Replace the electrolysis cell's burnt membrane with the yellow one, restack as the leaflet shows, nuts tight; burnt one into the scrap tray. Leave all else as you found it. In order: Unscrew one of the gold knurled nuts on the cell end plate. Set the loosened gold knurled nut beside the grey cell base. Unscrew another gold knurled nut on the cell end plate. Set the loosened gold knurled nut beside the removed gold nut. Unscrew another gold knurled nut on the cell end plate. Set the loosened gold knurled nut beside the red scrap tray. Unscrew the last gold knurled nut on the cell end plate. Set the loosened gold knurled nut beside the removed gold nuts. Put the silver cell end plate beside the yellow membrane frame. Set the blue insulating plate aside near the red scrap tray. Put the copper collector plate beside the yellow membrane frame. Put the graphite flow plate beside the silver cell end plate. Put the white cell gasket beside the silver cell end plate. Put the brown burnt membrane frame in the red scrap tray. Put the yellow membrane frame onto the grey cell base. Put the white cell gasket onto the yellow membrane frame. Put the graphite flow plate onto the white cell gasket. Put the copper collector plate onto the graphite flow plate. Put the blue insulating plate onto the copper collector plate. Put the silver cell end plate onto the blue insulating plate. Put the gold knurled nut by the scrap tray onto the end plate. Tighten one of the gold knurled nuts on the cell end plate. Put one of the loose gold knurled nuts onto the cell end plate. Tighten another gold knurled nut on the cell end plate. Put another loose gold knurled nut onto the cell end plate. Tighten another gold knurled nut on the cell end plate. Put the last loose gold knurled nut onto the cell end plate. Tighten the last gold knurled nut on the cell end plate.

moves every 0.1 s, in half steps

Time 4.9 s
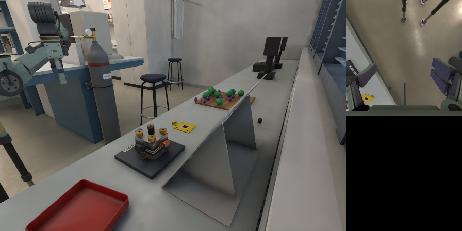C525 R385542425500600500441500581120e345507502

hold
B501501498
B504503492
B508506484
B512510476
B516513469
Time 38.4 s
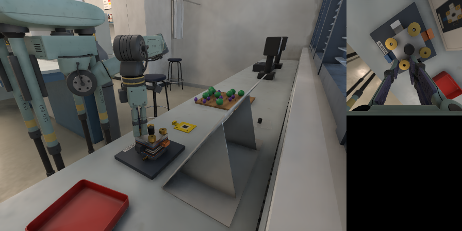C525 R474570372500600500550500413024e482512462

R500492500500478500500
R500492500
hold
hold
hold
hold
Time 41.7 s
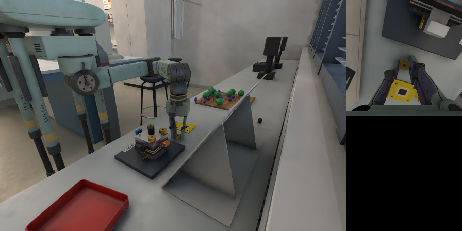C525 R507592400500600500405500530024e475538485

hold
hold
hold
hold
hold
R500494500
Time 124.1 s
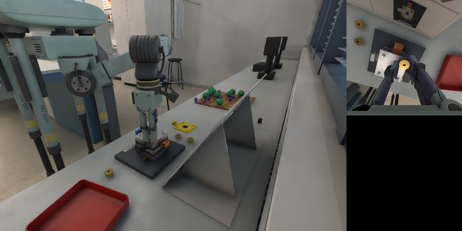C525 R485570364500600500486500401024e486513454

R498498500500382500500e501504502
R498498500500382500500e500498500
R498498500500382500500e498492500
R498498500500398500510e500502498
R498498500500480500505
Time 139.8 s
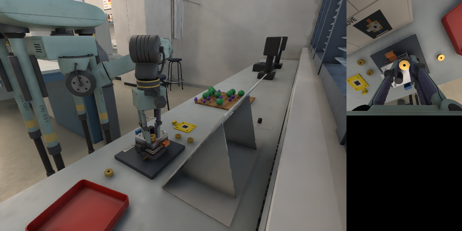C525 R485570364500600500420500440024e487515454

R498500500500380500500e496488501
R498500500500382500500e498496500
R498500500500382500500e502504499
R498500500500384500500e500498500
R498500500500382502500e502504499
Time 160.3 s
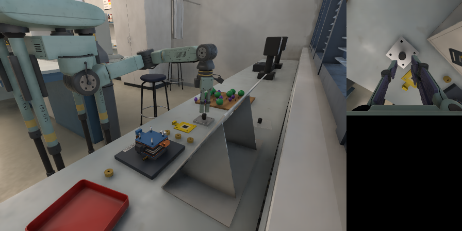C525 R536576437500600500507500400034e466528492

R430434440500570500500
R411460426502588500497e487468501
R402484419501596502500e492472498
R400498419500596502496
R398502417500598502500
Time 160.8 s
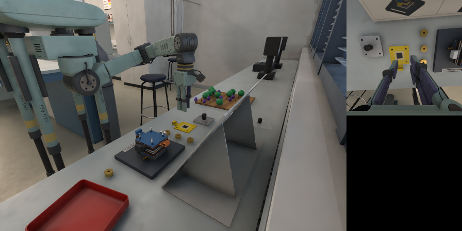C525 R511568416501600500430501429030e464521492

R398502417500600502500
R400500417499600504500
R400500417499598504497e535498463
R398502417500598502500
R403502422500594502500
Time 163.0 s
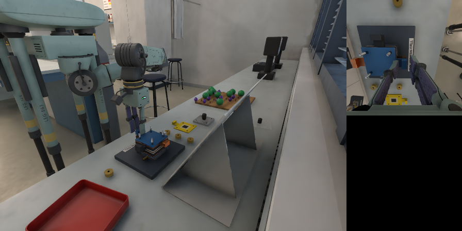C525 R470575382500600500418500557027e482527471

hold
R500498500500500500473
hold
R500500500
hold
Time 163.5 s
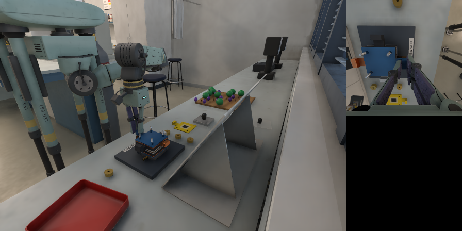C525 R470575382500600500418500557012e482527471

hold
hold
hold
hold
hold
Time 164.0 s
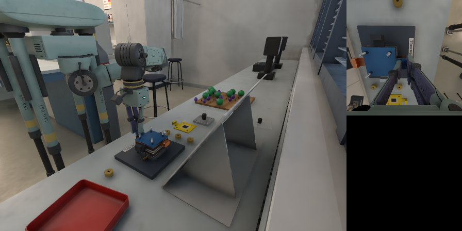C525 R470575382500600500418500557011e482527471

hold
R500486500
R500470500
R499456498
R496452489
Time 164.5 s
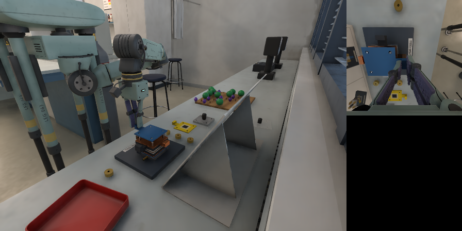C525 R470568382500600500418501557011e482524470

R493468459
R489490425
R491500397
R495500380
R507500374
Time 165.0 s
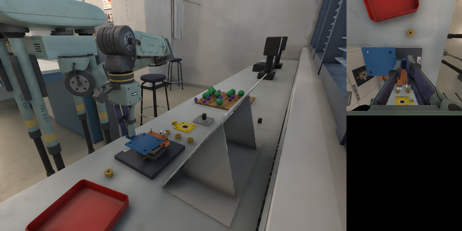C525 R468565357500600501418499557011e489517447

R521504377498500500500
R534518381
R547538386
R561564391
R569586397
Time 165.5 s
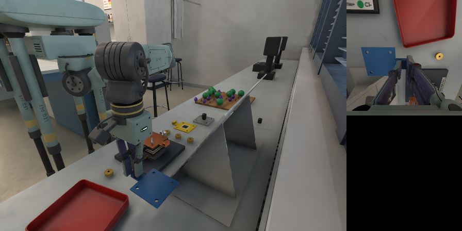C525 R481576326499600501418498557011e492520417

R561590422
R549584448
R529560474
R512536493
R504516501
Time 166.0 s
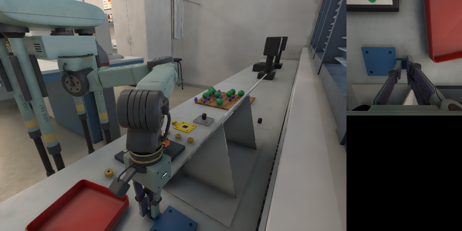C525 R489592316500600500418500557011e492530406

R502506500
hold
hold
R500502500500500500515
hold
hold
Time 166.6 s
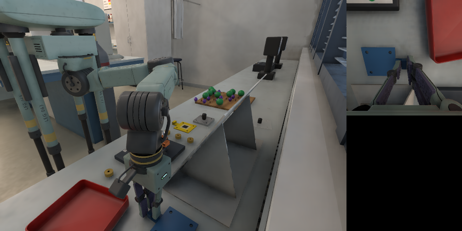C525 R489592316500600500418500557018e492530406

hold
hold
hold
R500494500
R500486500
R503462507
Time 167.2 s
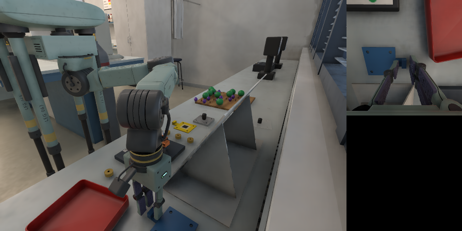C525 R489591316500600500418500557026e492529406

R504434519
R506416545
R509410574
R514432598
R517460613
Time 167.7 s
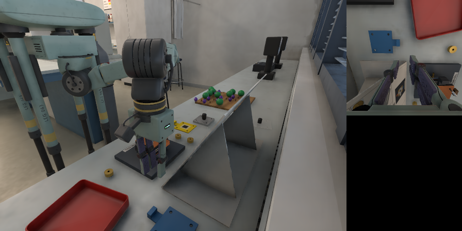C525 R491571331501600499418501557026e492519421

R518484617
R516496617
R514500608
R512502591e486516585
R508502561e490514553
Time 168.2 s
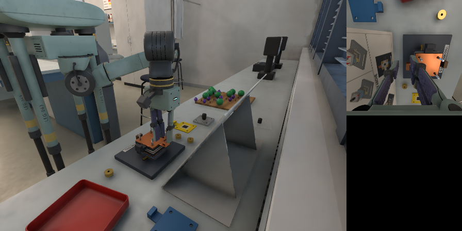C525 R495568360501600499418501557026e489520450

R505506532
R502508511
R501512502
R500510500
R500506500
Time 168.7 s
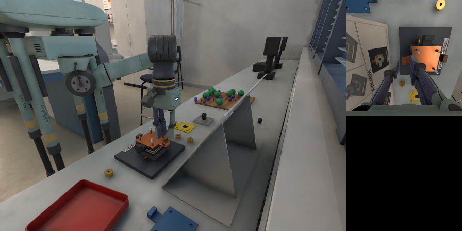C525 R496570365500600500418500557026e488521454

hold
hold
hold
R500512500
R500522500
R500526500
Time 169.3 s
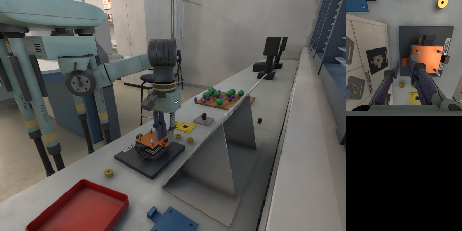C525 R496573365500600500418500557026e489523454

R500522500
R500512500
R500504500
hold
R500500500500500500474
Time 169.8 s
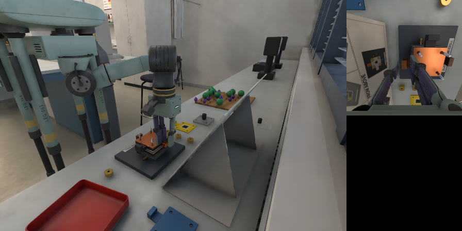C525 R496576365500600500418500557026e489524454

hold
hold
hold
hold
hold
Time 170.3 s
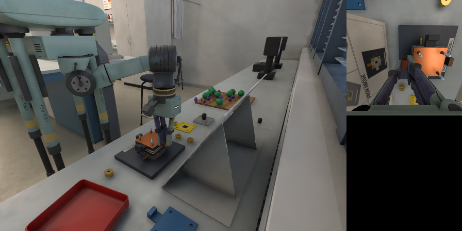C525 R496576365500600500418500557012e489524454

hold
hold
hold
hold
R500488500
R500472500
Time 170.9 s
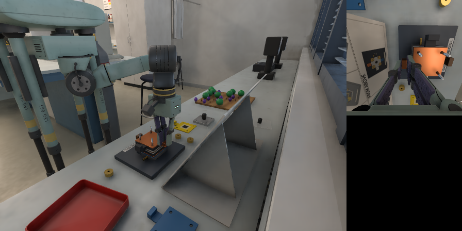C525 R496576365500600500418500557011e489524454

R500454502
R501444506
R508460527
R516482555
R524496584
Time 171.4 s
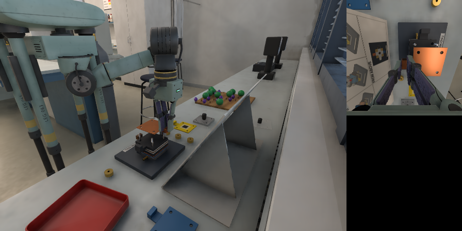C525 R498566371501600500418501557011e486520459

R529498605
R531498612e448494590
R533498615e439484586
R534500619e440498580
R533506615e447516570
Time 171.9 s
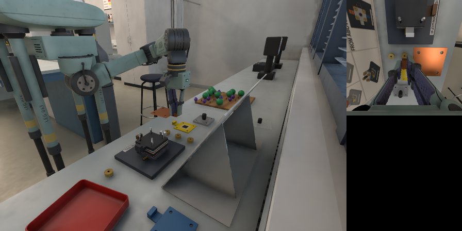C525 R506565401500600499418501557011e472521484

R534528617e445530569
R531552614
R533572615
R532580610
R528582599
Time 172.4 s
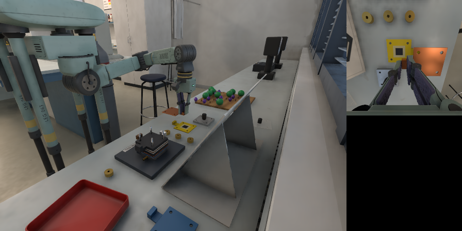C525 R515581433500600499418500557011e456533501

R521570577
R512548544
R506526518
R501510504
hold
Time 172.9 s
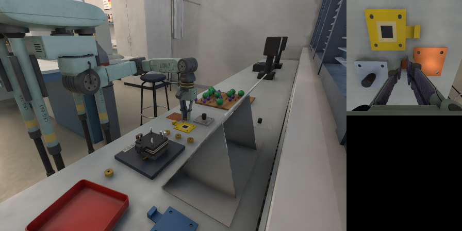C525 R518592444500600500418500557011e451539505

R500500498
hold
hold
hold
R500500500500500500514
hold
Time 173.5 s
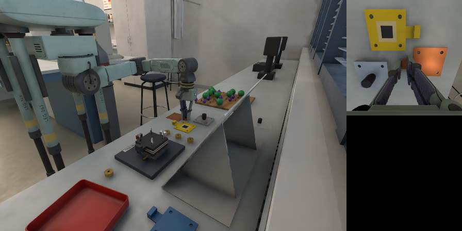C525 R518592444500600500418500557012e452539505

hold
hold
hold
hold
R498494500
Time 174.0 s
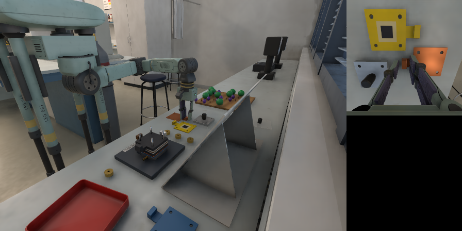C525 R518592444500600500418500557026e451539505

R499482498
R493454486500492500500
R482420463500480500500
R466406435500464500500
R450414406500450502500
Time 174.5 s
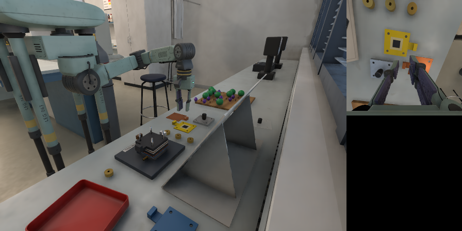C525 R513575434500600500408500539026e454530502

R442440390500442502500
R439470385500438500500
R439490383500436500500
R440500387498438501500
R437502383498436501500
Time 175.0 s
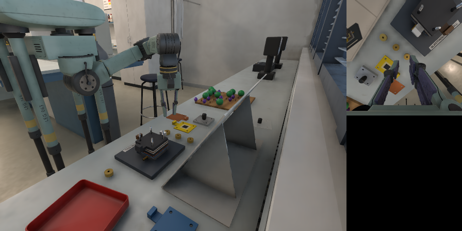C525 R496568402500600500402501482026e465515489

R437502383498436501500e555472423
R441500385498438501500e567504415
R439502383498438501500e568510405
R441502385498438500500e564510396
R443500392500442500500e549498394
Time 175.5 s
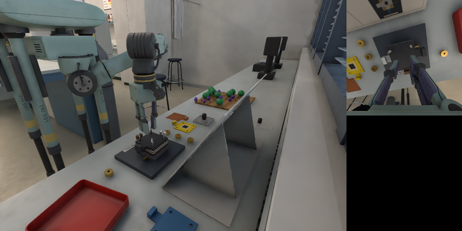C525 R480569371500600500428501431026e481512464

R455500413498452501500e538508410
R473504448498470500500e525518446
R488510474498486500500
R496514491
R499514498
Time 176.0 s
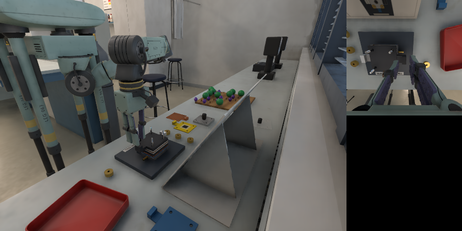C525 R474571361500600500443500418026e487514450

R500510500
hold
hold
hold
R500510500
R500520500
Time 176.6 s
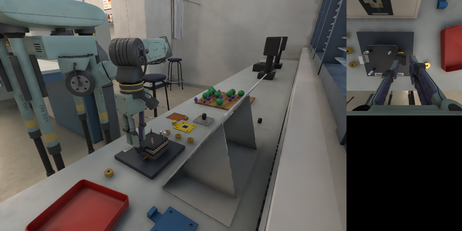C525 R474572361500600500443500418026e488515450

R500526502
R500522502
R502514500500498500500
hold
hold
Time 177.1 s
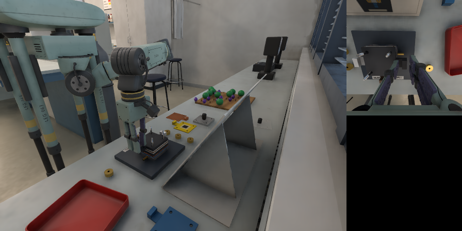C525 R475577361500600500443500418026e488517450

R498498500500500500474
hold
R500500500
hold
hold
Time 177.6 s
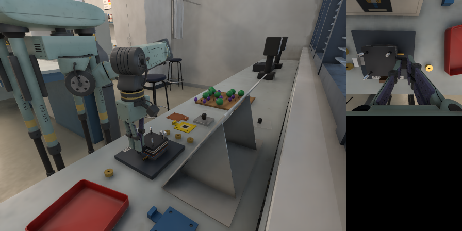C525 R474577361500600500443500418012e488517450

hold
hold
hold
hold
hold
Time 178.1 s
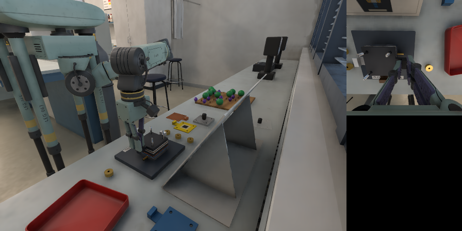C525 R474577361500600500443500418011e488517450

R500486500
R500470500
R502446500
R505434503
R521452517
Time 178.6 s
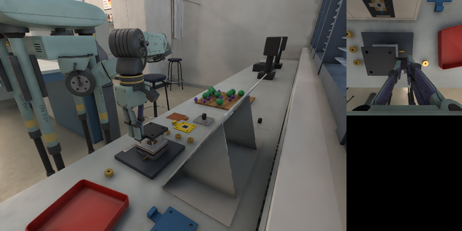C525 R475565361500600500443500418011e487512451

R541476536
R565494556
R585498573
R595500584
R593500584e480530561
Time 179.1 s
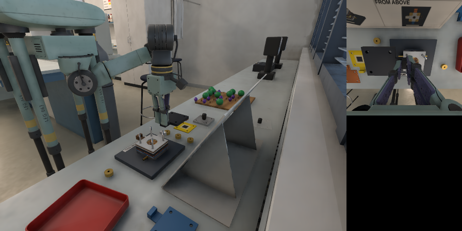C525 R496564380499600499443499418011e482516466

R594500582
R597500584
R597500584
R596500582e477486527
R596500582e479478520
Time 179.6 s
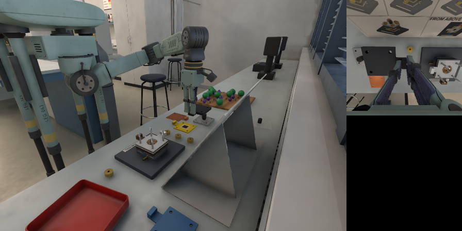C525 R522564403499600500443499418011e476520478

R599500585
R599520585
R596542582
R594564580
R594582580
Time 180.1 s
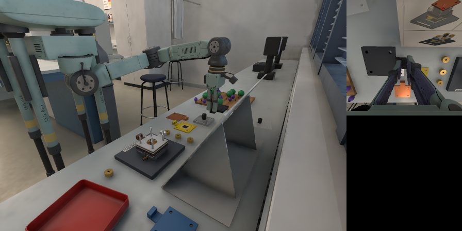C525 R548574426499600499443499418011e476525479

R582590569
R563584554
R536558529
R514532509
R504514499
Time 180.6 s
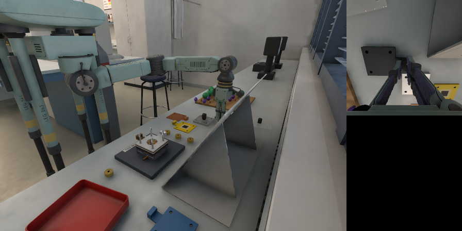C525 R560590436500600500443500418011e480534477

R500506498
hold
hold
R500502498500500500515
hold
hold
